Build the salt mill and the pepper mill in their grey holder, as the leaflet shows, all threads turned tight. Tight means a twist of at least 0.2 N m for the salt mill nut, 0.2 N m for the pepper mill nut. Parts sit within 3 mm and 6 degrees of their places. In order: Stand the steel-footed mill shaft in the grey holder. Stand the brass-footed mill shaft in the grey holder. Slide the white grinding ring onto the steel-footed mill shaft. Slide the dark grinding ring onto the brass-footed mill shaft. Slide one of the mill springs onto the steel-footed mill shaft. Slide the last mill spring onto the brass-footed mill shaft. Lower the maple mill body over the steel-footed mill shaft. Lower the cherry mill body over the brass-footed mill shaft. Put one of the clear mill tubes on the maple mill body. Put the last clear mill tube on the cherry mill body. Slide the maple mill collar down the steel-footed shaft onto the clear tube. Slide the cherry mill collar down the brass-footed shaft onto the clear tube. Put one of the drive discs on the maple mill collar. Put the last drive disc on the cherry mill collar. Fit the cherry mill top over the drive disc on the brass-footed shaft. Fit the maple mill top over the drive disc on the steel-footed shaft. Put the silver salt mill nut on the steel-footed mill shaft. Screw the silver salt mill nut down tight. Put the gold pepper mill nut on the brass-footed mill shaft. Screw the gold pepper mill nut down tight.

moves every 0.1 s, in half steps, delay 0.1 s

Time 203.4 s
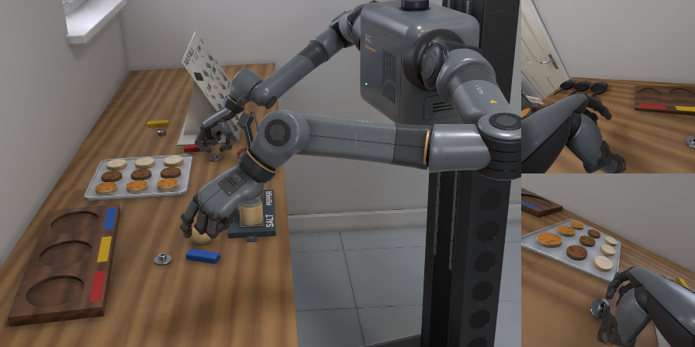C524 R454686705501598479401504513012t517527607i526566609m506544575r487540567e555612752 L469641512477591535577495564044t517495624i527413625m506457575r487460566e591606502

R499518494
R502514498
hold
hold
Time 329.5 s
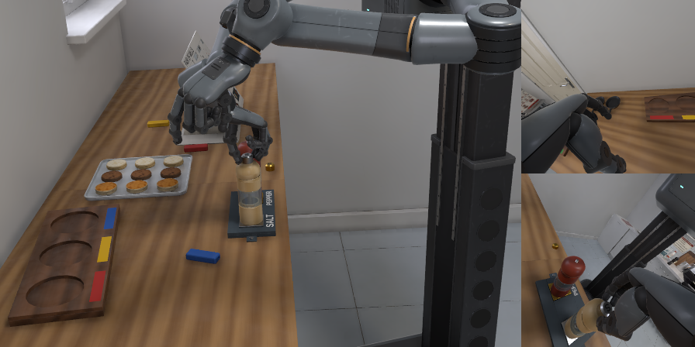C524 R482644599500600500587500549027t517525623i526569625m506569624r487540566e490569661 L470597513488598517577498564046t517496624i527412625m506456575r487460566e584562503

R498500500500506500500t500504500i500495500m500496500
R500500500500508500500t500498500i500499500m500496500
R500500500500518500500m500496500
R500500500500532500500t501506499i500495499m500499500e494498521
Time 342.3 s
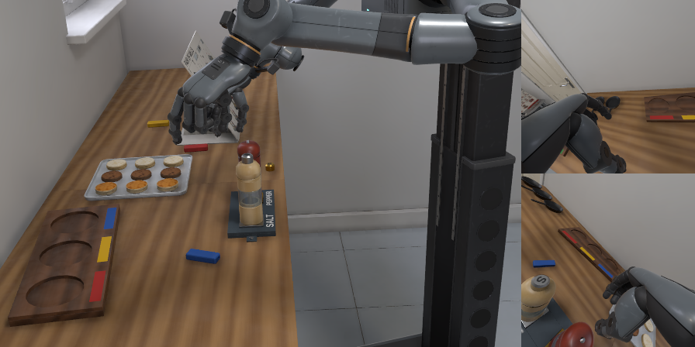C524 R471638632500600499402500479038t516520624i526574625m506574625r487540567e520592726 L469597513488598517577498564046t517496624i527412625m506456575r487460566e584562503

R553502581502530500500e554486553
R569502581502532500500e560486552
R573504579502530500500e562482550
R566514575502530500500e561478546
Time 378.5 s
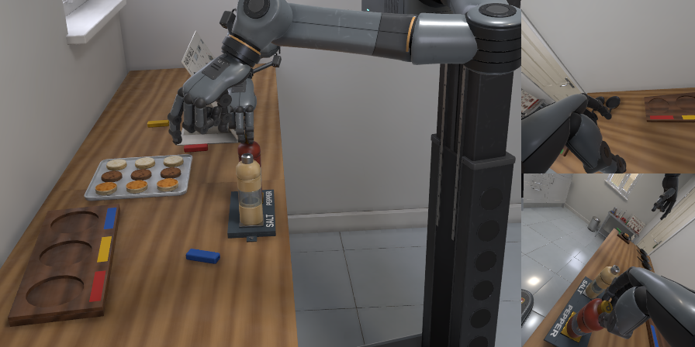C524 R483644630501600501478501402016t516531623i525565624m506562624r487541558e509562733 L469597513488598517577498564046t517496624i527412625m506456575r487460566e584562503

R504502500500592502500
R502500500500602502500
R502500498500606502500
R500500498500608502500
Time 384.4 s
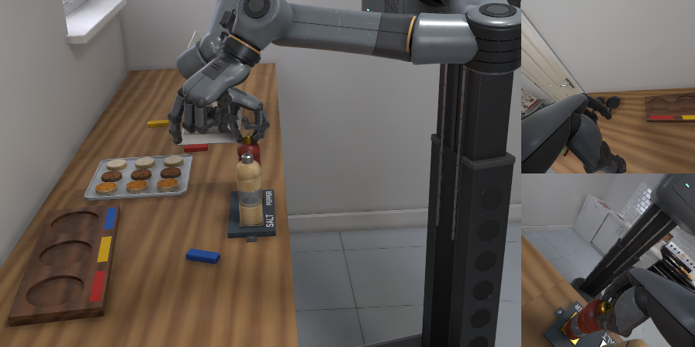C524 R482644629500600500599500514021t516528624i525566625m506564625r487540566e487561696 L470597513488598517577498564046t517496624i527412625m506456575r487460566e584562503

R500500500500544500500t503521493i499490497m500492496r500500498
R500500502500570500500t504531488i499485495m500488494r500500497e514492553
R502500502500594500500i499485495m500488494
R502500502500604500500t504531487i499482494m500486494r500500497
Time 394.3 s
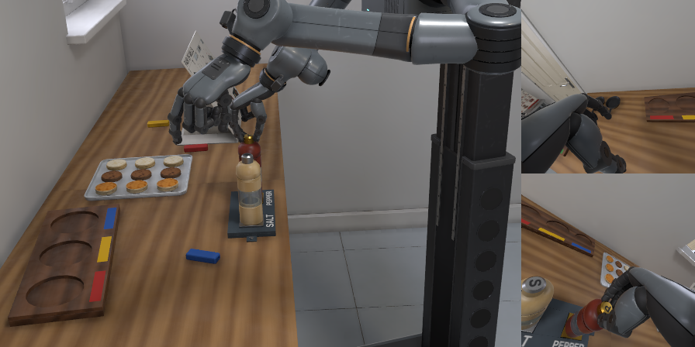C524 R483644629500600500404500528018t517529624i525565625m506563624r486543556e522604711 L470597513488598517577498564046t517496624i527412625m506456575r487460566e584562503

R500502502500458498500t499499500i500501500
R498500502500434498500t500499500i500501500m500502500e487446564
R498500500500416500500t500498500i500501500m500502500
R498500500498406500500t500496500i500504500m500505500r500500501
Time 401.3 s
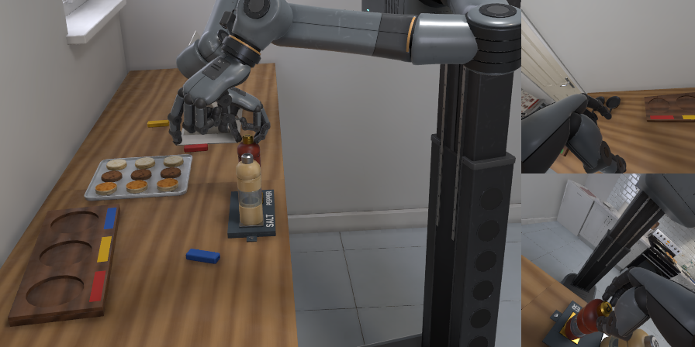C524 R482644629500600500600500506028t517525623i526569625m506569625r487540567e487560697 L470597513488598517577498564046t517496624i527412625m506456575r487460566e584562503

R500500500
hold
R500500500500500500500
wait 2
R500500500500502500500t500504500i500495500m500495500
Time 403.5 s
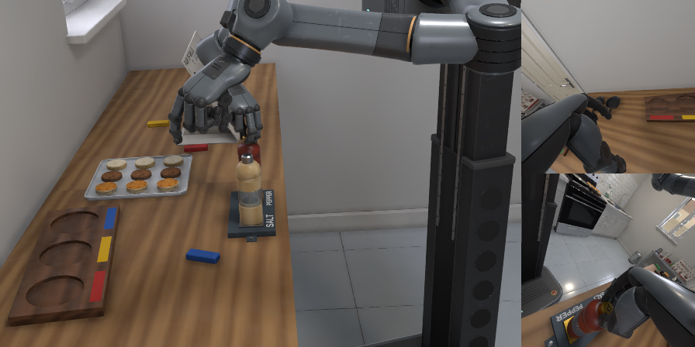C524 R482644629500600501541501409017t515530623i525564625m506562624r487541557e497552721 L470597513488598517577498564046t517496624i527412625m506456575r487460566e584562503

R498502502500560502500t506523492i499486495m500489496
R500502502500560500500t506525491i499485495m500488495r500501499
R500502502498560500500t506524491m500489495
R500502502498560500500i499486495
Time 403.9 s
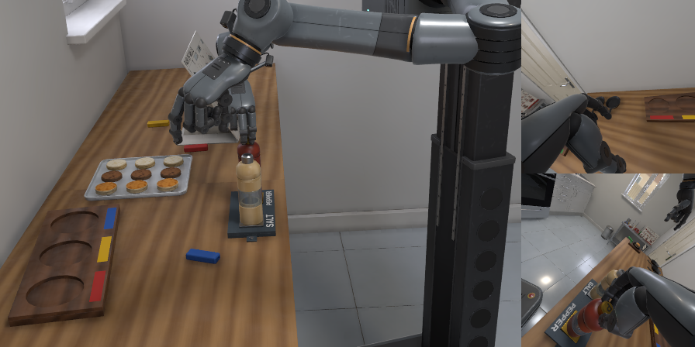C524 R482644629500600501498501400017t515530623i525564625m506562624r486543556e502552728 L470597513488598517577498564046t517496624i527412625m506456575r487460566e584562503

R500502502500560500500
R498500502500548502500
R500500500500490500500
Rt508524491
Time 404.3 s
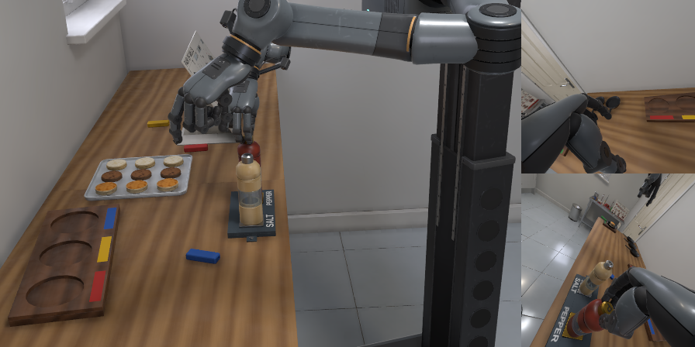C524 R483644630501600500477501403017t515530623i525564625m506563624r486543556e506559732 L470597513488598517577499564046t517496624i527412625m506456575r487460566e584562503

hold
hold
hold
R502500502500514500500t506526490i499484495m500489495
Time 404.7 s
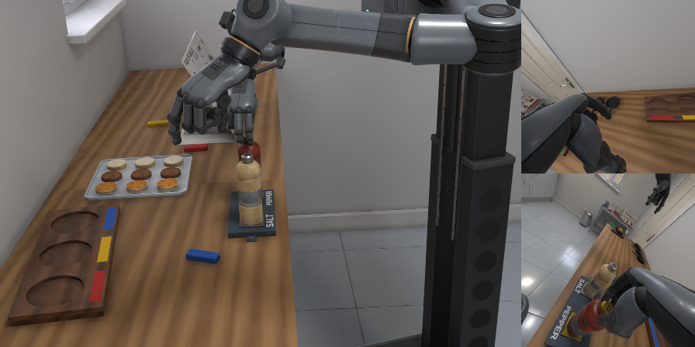C524 R483644629501600500481501402017t517530623i525564625m506562624r486543556e505557731 L470597513488598517577498564046t517496624i527412625m506456575r487460566e584562503

R500500500500528500500t506527490m500488495
R500500500500534500500
R500500502500532502500
R498500502500520502500t508526491i499485495m500488495
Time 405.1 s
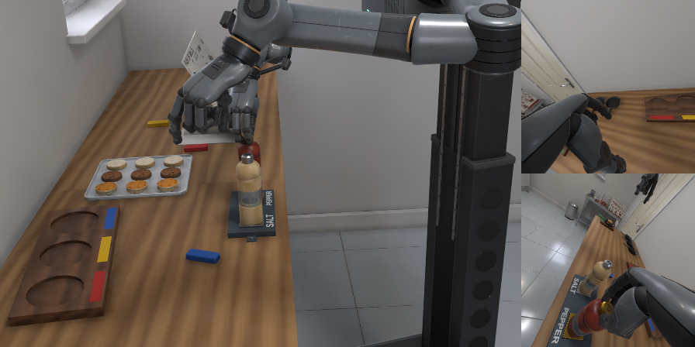C524 R483644629501600500461501408017t515530623i525564625m506563624r486543556e509563733 L470597513488598517577498564046t517496624i527412625m506456575r487460566e584562503

R498500502500508500500
Rt509524491i499486495m500489495
Ri499487495
Rt507518495i499490497m500492497
Rt502506499i500497499m500497499
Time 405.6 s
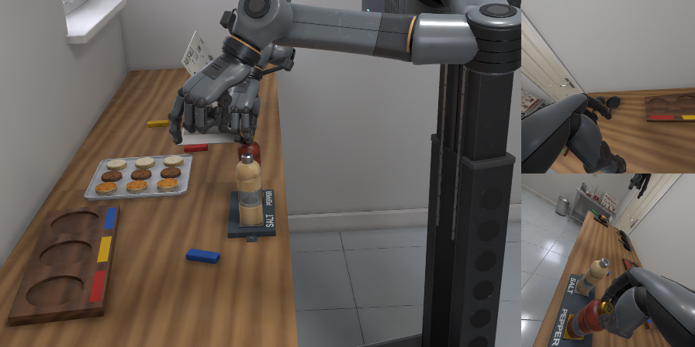C524 R483644629501600500459501409017t515529623i525563625m506563624r486543556e510564733 L470597513488598517577498564046t517496624i527412625m506456575r487460566e584562503

Rt499500500i500501500m500501500
Rt500499500i500501500m500501500
R500500500500502500500t500499500i500502500m500502500
R500500500t501498500i500502500m500502500
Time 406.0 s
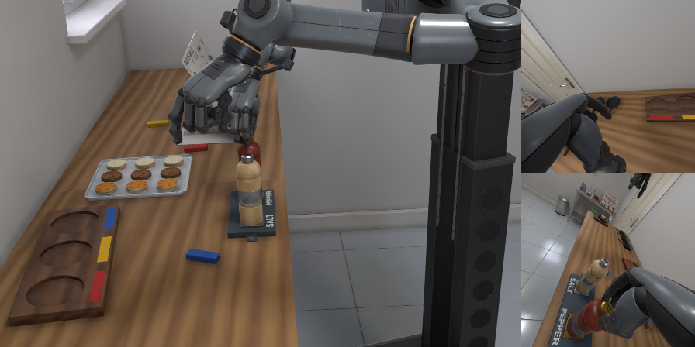C524 R483644630501600500458501409022t514527623i525566625m506565625r486543556e510564734 L470597513488598517577498564046t517496624i527412625m506456575r487460566e584562503

Rt501495500i500505500m500506500r500499502
Rt501495500i501506500r500499505
Rt501497500i500504500m500504500r500498507
Rt501499500i500501500r500498506
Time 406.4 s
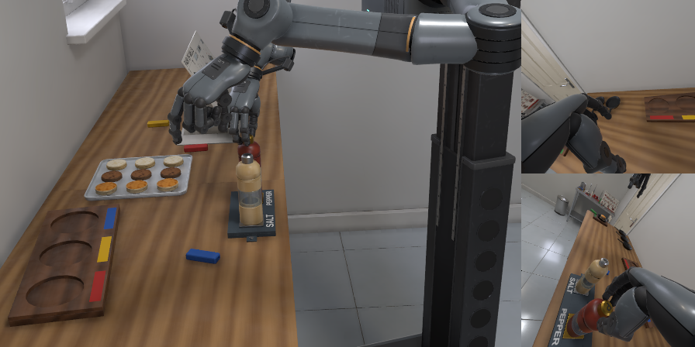C524 R483644630501600500458501409032t515523623i526572625m506570625r487541561e510564734 L470597513488598517577498564046t517496624i527412625m506456575r487460566e584562503

Rt501500500r500499505
hold
Rt501500500r500500502
hold
Rr500500501
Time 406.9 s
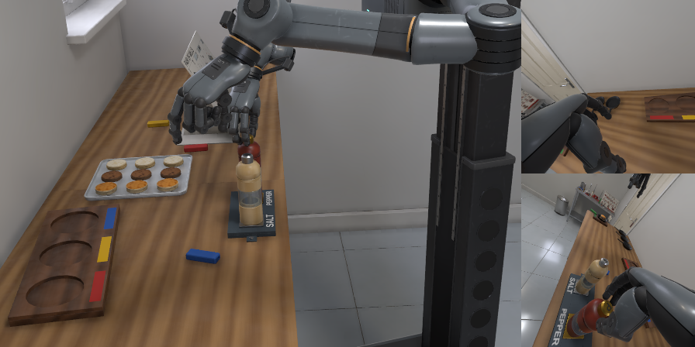C524 R483644630501600500458501409032t517523623i526571625m506571625r487540566e510564734 L470597513488598517577498564046t517496624i527412625m506456575r487460566e584562503

R500498500t500497500i500502500m500503500
R498490502t500493500i501506500m500507500
R494480503t500494500
R483468506500506500500
R469462511500512500500
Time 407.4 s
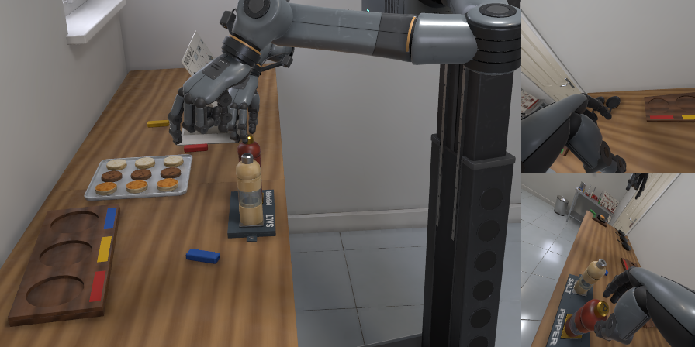C524 R481640630501600500456501410044t517517623i526577625m506578625r487540567e510561734 L470597513488598517577498564046t517496624i527412625m506456575r487460566e584562503

R450468517500520500500
R436478521500528500500
R426488524500534500500
R424492522500536502500
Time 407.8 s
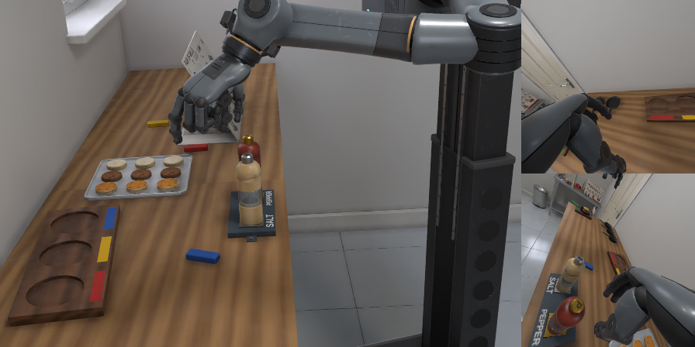C524 R468635634501600500440501420045t517516623i526577625m506578625r487540567e510559735 L470597513488598517577499564046t517496624i527412625m506456575r487460566e584562503

R424494526500538502500
R427494530500538500500
R436492537500536500500e498494500
R443488548500536502500e502490504
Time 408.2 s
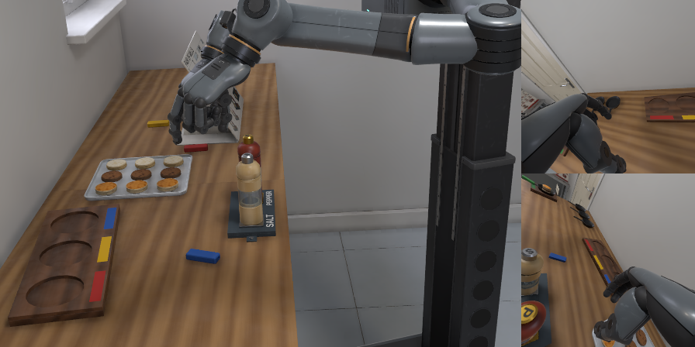C524 R452633641501600500420501440045t517516623i526577625m506578625r487540567e509559734 L470597513488598517577498564046t517496624i527412625m506456575r487460566e584562503

R448486558500536502500e509486511
R452484563500536502500
R454484563500536502500
R454486563502536500500
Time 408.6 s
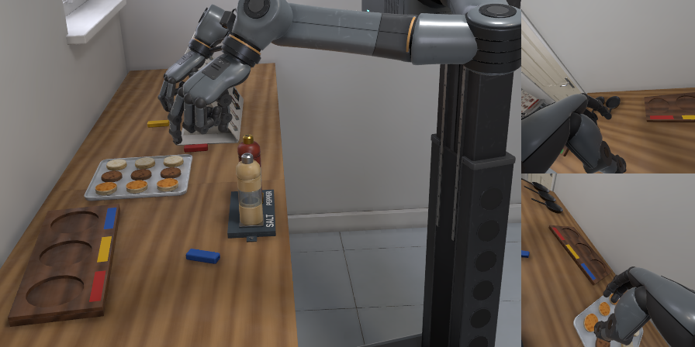C524 R440630656500600499406500467045t517516623i526577625m506578625r487540567e511556737 L470597513488598517577499564046t517496624i527412625m506456575r487460566e584562503

R452486563502536500500
R452484561500536502500
R454486561500536502500
R460488557500532500500
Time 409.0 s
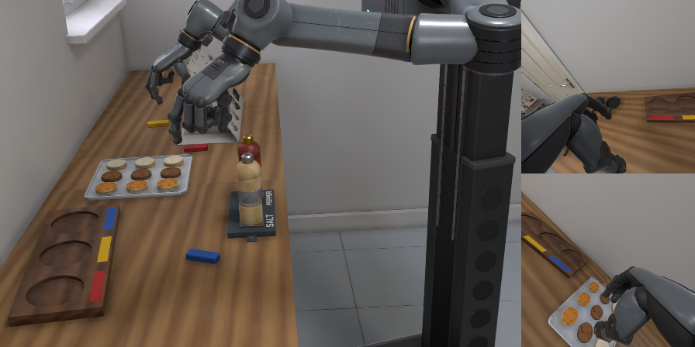C524 R431627668500600500400500490045t517516623i526577625m506578625r487540567e512555738 L470597513488598517577498564046t517496624i527412625m506456575r487460566e584562503

R470490541500524500500
R481492526500514500500
R491496511502506500500
hold
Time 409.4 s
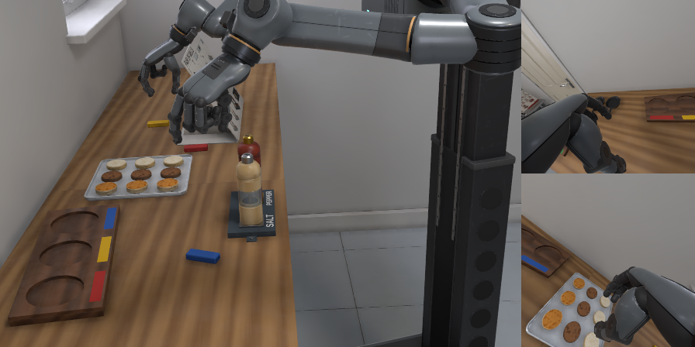C524 R426625674500600500400500503045t517516623i526577625m506578625r487540567e512554737 L470597513488598517577498564046t517496624i527412625m506456575r487460566e584562503

hold
hold
hold
hold
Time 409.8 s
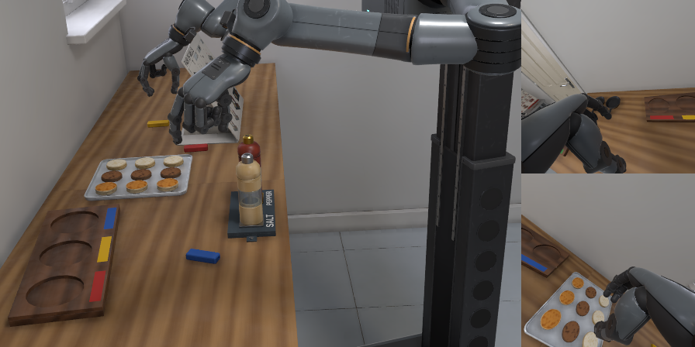C524 R426626674500600500400500503045t517516623i526577625m506578625r487540567e512554737 L470597513488598517577498564046t517496624i527412625m506456575r487460566e584562503

hold
hold
hold
hold
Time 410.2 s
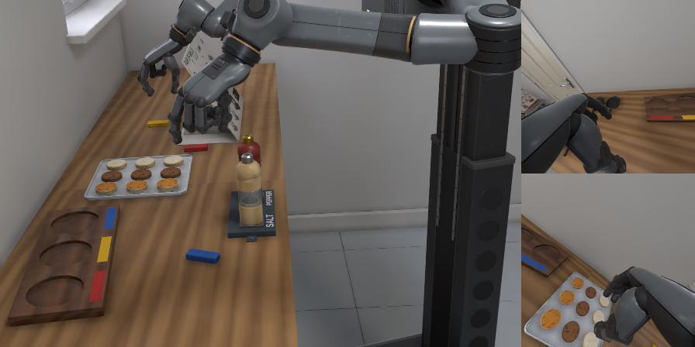C524 R426626674500600500400500503045t517516623i526577625m506578625r487540567e512554737 L470597513488598517577498564046t517496624i527412625m506456575r487460566e584562503

hold
hold
hold
hold
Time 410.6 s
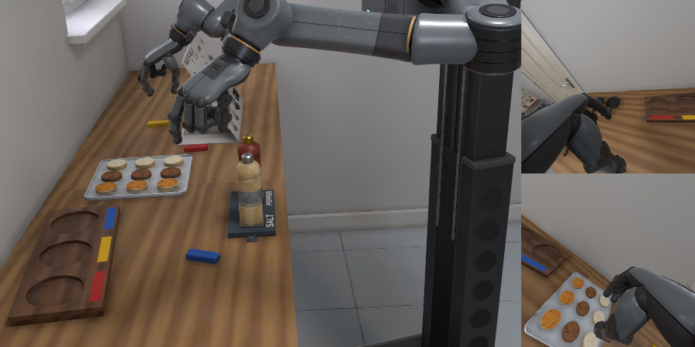C524 R426626674500600500400500503045t517516623i526577625m506578625r487540567e512554737 L470597513488598517577498564046t517496624i527412625m506456575r487460566e584562503

done
